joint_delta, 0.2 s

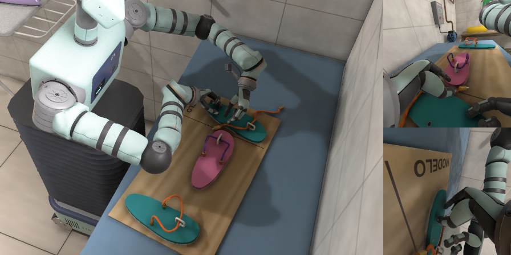R joints 90 22 -83 110 36 -75 39, 477 142 831, 77 -1 -64, 1 100 0, 12, tips 12 21 104, 13 55 105, 6 36 61. L joints 62 52 -40 90 133 -73 11, 526 88 862, -45 -44 -78, -60 80 -11, 9, tips 13 -24 104, 13 -55 106, 6 -37 63. Torso joints 153. Base. Camera 683 -774 1874, -20 60 -78, 94 35 3

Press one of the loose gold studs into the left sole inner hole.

R500499499497501503499502t501499500i500503501m500500499 L497503489492518509550501t500500501i500500500m500500500 B500500500
